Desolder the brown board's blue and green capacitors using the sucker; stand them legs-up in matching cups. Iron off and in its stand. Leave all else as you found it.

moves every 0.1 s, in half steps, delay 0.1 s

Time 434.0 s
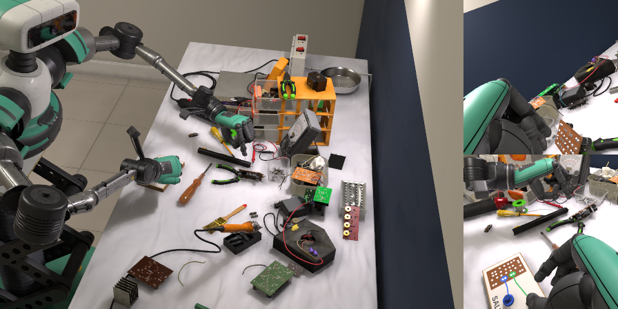C537 R463778606473572565593501537007t515531624i516563626m507544574r490540566l479539559e414721493 L522780629542576451439564547000t521455580i517452624m506457574r490460566l478462560e426738716

L511522495
hold
hold
hold
R527492505488510499500t500495500i500505499 L489464514499498498500
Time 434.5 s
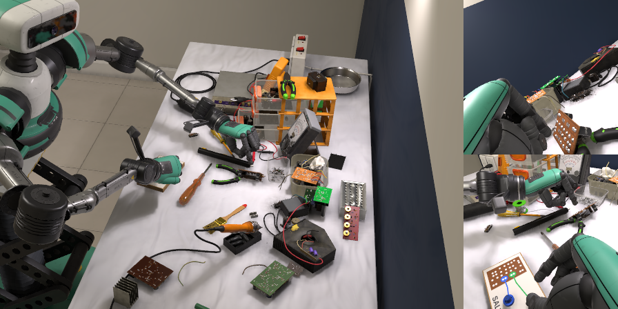C537 R463778606473572565593501537007t515531624i516563626m507544574r490540566l479539559e414721493 L526786628546575453439565545000t521455580i517452624m506457574r490460566l478462560e426746713

R554484512479520497500t500489500i500510499 L477432531
R565478515478524495500t500484500i500515500 L459430549497496495500
R562482514478524495500t500482500i499517500 L444452558497496493500
R555484513480522496500t500482500i499518500 L441470557498494492500
R547486511482518495500t500482500i500518500 L451476550498494492500
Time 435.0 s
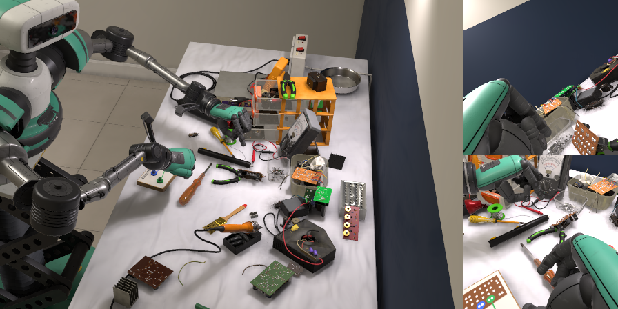C537 R476776608484581556597503523030t515516624i515578625m507544575r490540566l479539559e422720500 L518773637550573453440568542000t521455580i517452624m506457574r490460566l478462560e415741722

R542488509485516496500t500488500i500512500e528484535 L455482546499496494500
R540488510486516498500e529480537 L455482544499496494500
R538490510486514498500e527480538 L455482544498496492500
R538492510485514496500 L455484544497494493500
R543488510485516496500 L454480547497494493500
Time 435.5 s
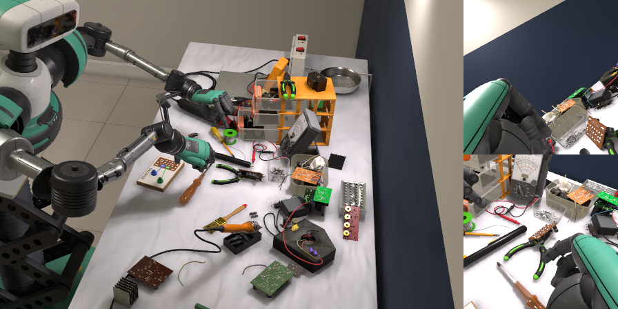C537 R487773610493589546600503508056t515498624i515595625m507544575r490540566l479539559e430716509 L506767649557569455443572539000t521455580i517452624m506457574r490460566l478462560e397741728

R548494512483518497500 L446480555498494492500
R554496516480520496500 L441476562498494492500
R563498521478522495500 L454482551499494494500
R572502525476524496500e532486594 L477492526
R577510527476524496500e530490608
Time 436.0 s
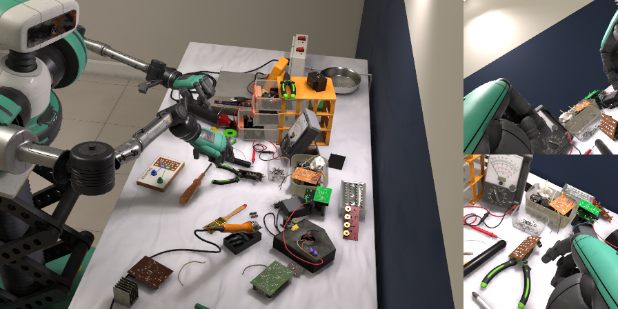C537 R501772613503595531600500491056t515498624i515595625m507544575r490540566l479539559e437713524 L493761662564564457446577534000t521455580i517452624m506457574r490460566l478462560e376740729

R582514527475524494500
R580516528475524494500
R576516530477524493500e502542632
R558526523482520495500e490554613
R529538510e490552567
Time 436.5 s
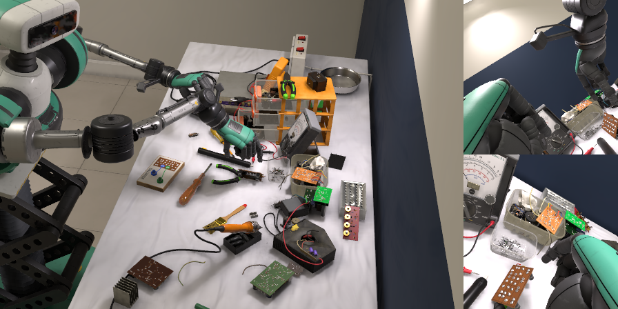C537 R523775620510599508595493471056t515498624i515595625m507544575r490540566l479539559e442716555 L493761663564564457446577534000t521455580i517452624m506457574r490460566l478462560e375740729

R510534502496504497500e492536526
R502520499
hold
hold
L500498500
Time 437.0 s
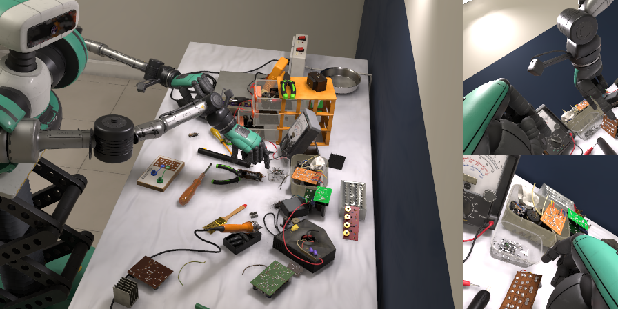C537 R526781621511599503594490466056t515498624i515595625m507544575r490540566l479539559e440724565 L493761663564564457446577534000t521455580i517452624m506457574r490460566l478462560e375740729

R499502498t500502500i500499500
R499504498t500506501i500494501m500500498r500500498l500500499
R499508498t500502500i500498500m500499500r500499500l500500501e499512498
R498510501t500502500i500498500r500499500l500500501e499516498
R498508501t500504500i500497500m500500498r500500498l500500498e499514498
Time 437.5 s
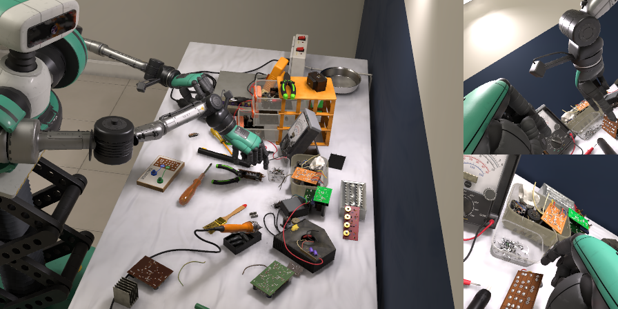C537 R526783621512599503594490466051t515502625i515592626m507543574r490540566l479539560e440726564 L493761663564564457446577534000t521455580i517452624m506457574r490460566l478462560e375740729

R498504501499500498500t500501500i500499500m499500500r500501500l501500500
R499504498t500499500i500501500l500500501
R499512498r500500502l500500501
R500518500m500500501
R500520500e495520507
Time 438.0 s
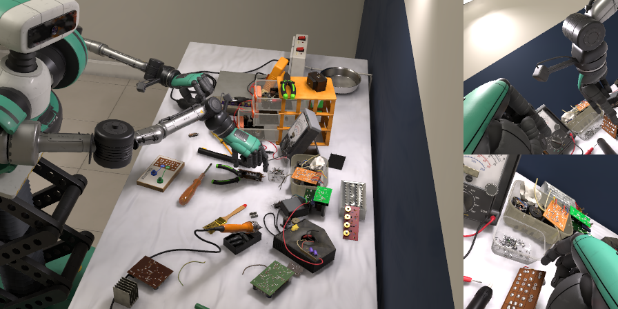C537 R526785621513599503594489466050t515502625i515592626m506543574r490540566l479539560e440728564 L493761663564564457446577534000t521455580i517452624m506457574r490460566l478462560e375740729

R500518500e494522505
R499520498
R500520500i501498500
R502518499500500504500
hold
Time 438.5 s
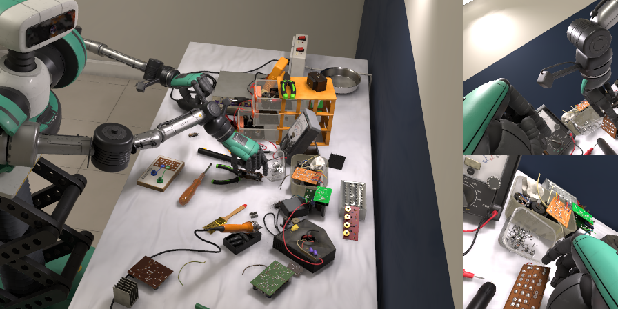C537 R526789621513599502593489466051t515502625i515592625m506543575r490540566l479539559e439731566 L493761663564564457446577534000t521455580i517452624m506457574r490460566l478462560e375740729

hold
hold
hold
hold
hold
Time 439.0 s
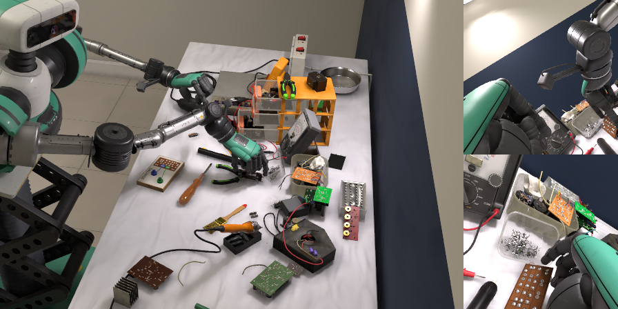C537 R526789621512599503594489466051t515502625i515592625m506543575r490540566l479539559e439731566 L493761663564564457446577534000t521455580i517452624m506457574r490460566l478462560e375740729

hold
hold
hold
R500498500
R500496500
R502494499
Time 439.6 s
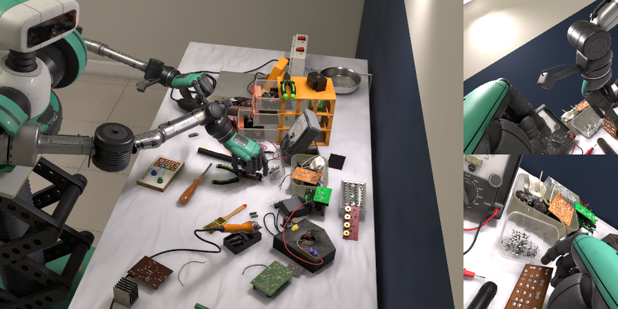C537 R526789621512599503594489466051t515502625i515592625m506543575r490540566l479539559e439731566 L493761663564564457446577534000t521455580i517452624m506457574r490460566l478462560e375740729

R502494499
R502494499
R500494500
R500494500
R502492499
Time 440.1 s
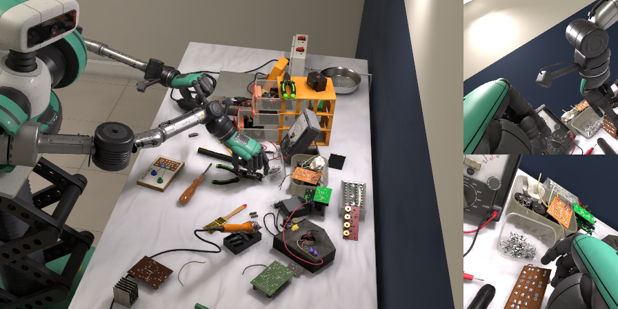C537 R527788621512599503594489466051t515502625i515592625m506543575r490540566l479539559e439731566 L493761663564564457446577534000t521455580i517452624m506457574r490460566l478462560e375740729

hold
R500494500
R500494500
R500492500
R500494500
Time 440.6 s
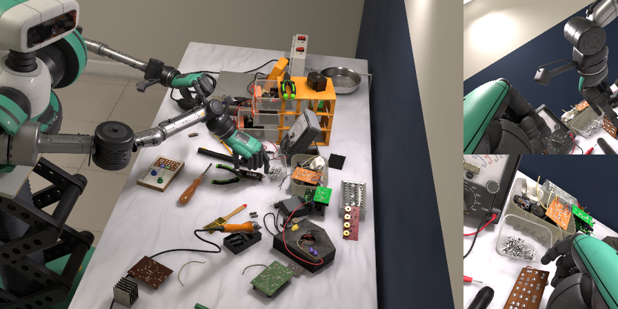C537 R527786621512599503594489466051t515502625i515592625m506543575r490540566l479539559e439730566 L493761663564564457446577534000t521455580i517452624m506457574r490460566l478462560e375740729

R500494500
R499494498
R497492499
R498488501
R496484502
